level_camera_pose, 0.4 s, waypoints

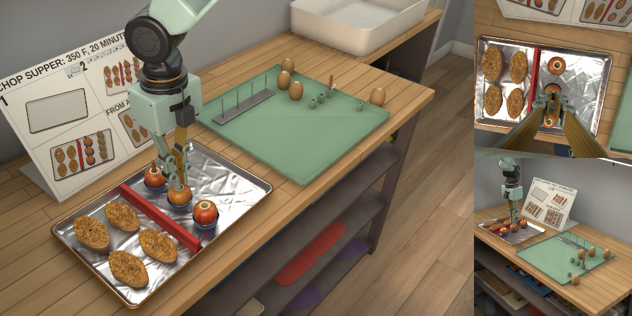R -139 641 689, 0 100 0, 66 0 75, 7. Camera 728, -1 65 76, 100 1 0
R465660422500600500566500575007

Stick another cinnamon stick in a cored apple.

R465660422500600500566500575024
